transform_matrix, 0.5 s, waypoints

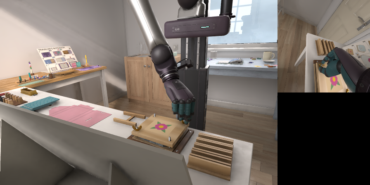R 446 74 54, 0 0 -100, 63 78 0, 4, tips 15 33 125, 15 60 126, 7 44 74, -10 41 66, -21 39 60. Base. Camera 974 199 331, -83 -46 -31, -46 88 -6
matrix: -0.778 0.628 0.003 0.446 0.628 0.778 -0.003 0.074 -0.004 -0.001 -1.000 0.054; gripper: 0.004; thumb: 0.015 0.033 0.125; index: 0.015 0.060 0.126; middle: 0.007 0.044 0.074; ring: -0.010 0.041 0.066; little: -0.021 0.039 0.060
base: 0.000 0.000 0.000

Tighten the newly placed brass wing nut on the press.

matrix: -0.343 0.939 -0.001 0.446 0.939 0.343 0.003 0.075 0.003 0.000 -1.000 0.054; gripper: 0.003; thumb: 0.015 0.034 0.125; ring: -0.010 0.041 0.065
